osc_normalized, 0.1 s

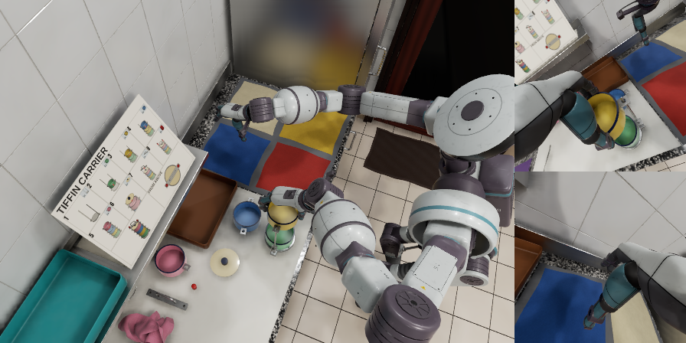R 900 -54 157, 13 -4 -99, 95 -29 13, 119, tips 21 -14 152, 30 130 154, 6 130 155. L 556 253 246, 0 0 -100, -100 -3 0, 102, tips 21 1 153, 30 -121 155, 5 -121 155. Base. Camera 411 849 1519, 19 -47 -86, -92 -38 0

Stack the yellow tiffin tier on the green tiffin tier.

[0.000, 0.000, 0.000, 0.000, 0.000, 0.000, -1.00, 0.000, 0.000, 0.000, 0.000, 0.000, 0.000, 0.000, 0.000, 0.000, 0.000, 0.000, -0.018, 0.000, 0.000, 0.000, -0.46, 0.000, 0.000, 0.000, 0.000, 0.000, 0.000, 0.000, 0.000, 0.000, 0.000, 0.000, 0.000]
